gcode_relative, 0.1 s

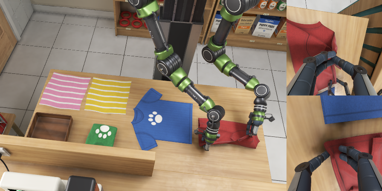R 498 180 17, -7 0 -100, -99 8 7, 22, tips 0 -19 144, 12 20 146, -12 20 146. L 465 405 101, 40 -5 -91, 91 -11 40, 0, tips 0 2 140, 12 -5 144, -12 -6 144. Base. Camera 1111 -173 1356, -56 -1 -83, -7 100 4

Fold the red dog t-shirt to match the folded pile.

T1 G91 G1 X0.0 Y0.0 Z0.0 A0.0 B0.0 C0.0 S0.2
T1 M100 (thumb) 0.0 4.1 -1.9
T1 M100 (index) 0.0 -3.4 -0.6
T1 M100 (middle) 0.0 -3.3 -0.6
